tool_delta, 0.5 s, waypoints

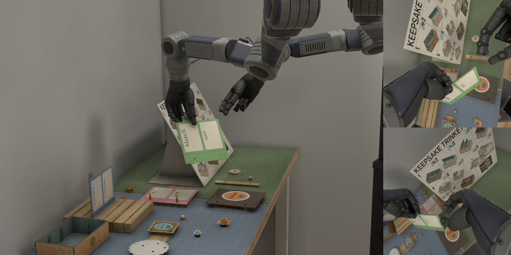R 97 418 1921, -54 61 -58, -34 48 81, 15, tips 15 32 125, 23 62 126, 6 62 125, -10 40 66, -21 39 60. L -7 442 1853, 32 86 -40, 33 -50 -80, 0, tips 16 -41 124, 21 -53 125, 4 -52 124, -12 -50 121, -28 -50 109. Base. Camera 678, -1 24 97, 100 2 0

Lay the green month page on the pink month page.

R503500503500500499501t500500500i500501500m500500500r500499500l500500500 L500500500500501500501t500481492i499511495m500504498r500502499l500499500 B500500500
